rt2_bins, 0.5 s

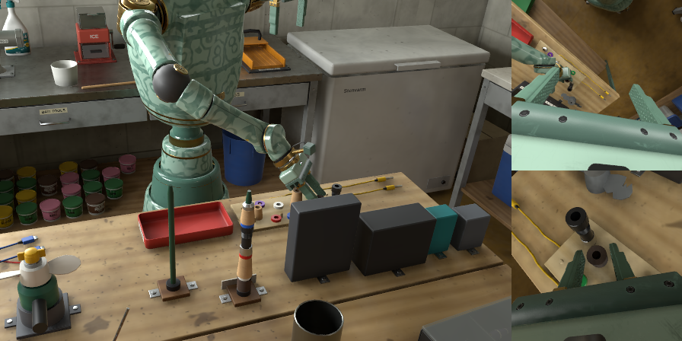R 646 -141 40, 66 27 -70, 37 -93 -1, 40. L 412 -18 431, 0 0 -100, 0 100 0, 110. Base. Camera 1258 -1224 827, -53 69 -50, 77 63 5

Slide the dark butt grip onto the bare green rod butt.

0 128 128 128 127 129 127 255 128 128 128 128 128 128 0 128 128 128
